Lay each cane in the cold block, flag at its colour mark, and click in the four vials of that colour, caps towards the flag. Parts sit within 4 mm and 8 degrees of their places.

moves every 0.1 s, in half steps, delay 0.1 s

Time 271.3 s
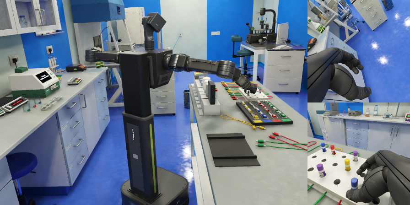C518 R663637701502579561599490509023t513514605i512564605m506536562r492534555l482533550e599576616 L428617818500600500511500401036t513485605i520436605m506436605r492466555l482467550e379562740

R496494506452482488500e512494518
R498492506452482486500
R498492506452482486500
R498494506452482486500
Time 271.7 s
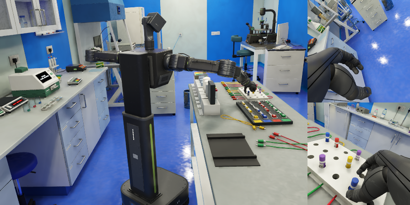C518 R663637701503590543597488520023t513514605i512564605m506536562r492534555l482533550e600576618 L428617818500600500511500401036t513485605i520436605m506436605r492466555l482467550e379562740

R496494506454482486500
R498494508454482486500
R498494508454484486500
R498494508454484486500e516496534
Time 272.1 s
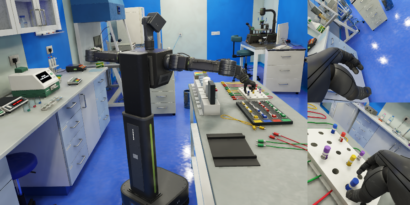C518 R663637701507598520594487532023t513514605i512564605m506536562r492534555l482533550e602576622 L428617818500600500511500401036t513485605i520436605m506436605r492466555l482467550e379562740

R496496506454484486500e516496536
R496496506454482486500
R496496506452482486500
R496498506452482486500
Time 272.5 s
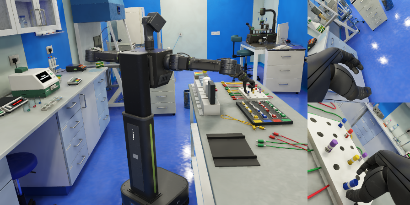C518 R663636702514599497590489543023t513514605i512564605m506536562r492534555l482533550e604575627 L428617818499600500511500401036t513485605i520436605m506436605r492466555l482467550e379561740

R498498506452484484500
R496498506454484484500
R496498506454484486500
R496498504462486488500
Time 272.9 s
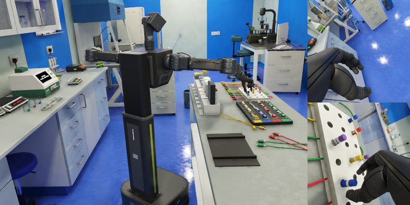C518 R663636702523594474584495553023t513514605i512564605m506536562r492534555l482533550e606576633 L428617818500600500511500401036t513485605i520436605m506436605r492466555l482467550e379561740

R498498504474490492500
hold
hold
hold
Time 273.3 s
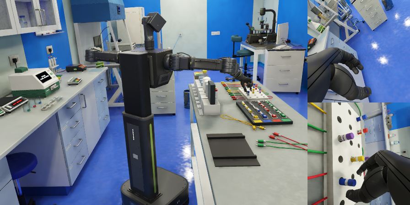C518 R663636703529587460581500559023t513514605i512564605m506536562r492534555l482533550e608576637 L428617818500600500511500401036t513485605i520436605m506436605r492466555l482467550e379561740

hold
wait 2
R498500496t500507500i500494500
R496502496t500512500i501489500
R496508496t500513500i501488500
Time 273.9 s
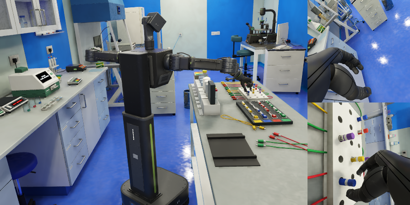C518 R663636702530587460581500559015t513520605i513559605m506536562r492534555l482533550e607576637 L428617818500600500511500401036t513485605i520436605m506436605r492466555l482467550e379561740

R498514496t500503499i500496500
R498514498t500507498i500493498m500500498r500500499l501500499
Rt500504500i500496500m499500500r499500500l501500500
Rt500503499i500497499
